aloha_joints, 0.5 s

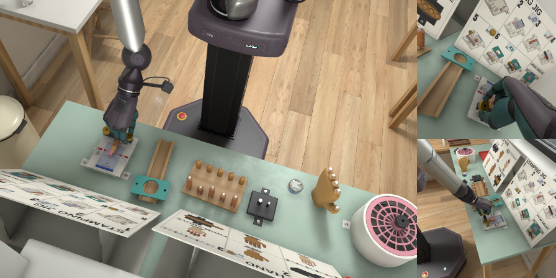R joints 70 62 34 123 3 -25 -56, 419 -181 54, 0 0 -100, 99 -10 0, 9, tips 13 30 124, 17 64 125, 6 45 70, -10 42 62, -22 41 56. Torso joints 747. Base. Camera 909 142 942, -53 -10 -84, -29 95 7
[1.219, 1.088, 0.598, 2.142, 0.047, -0.437, -0.975, 0.10, 0.013, 0.030, 0.124, 0.017, 0.064, 0.125, 0.006, 0.045, 0.070, -0.010, 0.042, 0.062, -0.022, 0.041, 0.056, 0.747, 0.000, 0.000, 0.000]

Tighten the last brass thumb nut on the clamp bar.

[1.216, 1.089, 0.598, 2.142, 0.049, -0.439, -0.975, 0.16, 0.006, 0.026, 0.124, 0.022, 0.068, 0.125, 0.006, 0.045, 0.070, -0.010, 0.042, 0.062, -0.022, 0.041, 0.056, 0.747, 0.000, 0.000, 0.000]
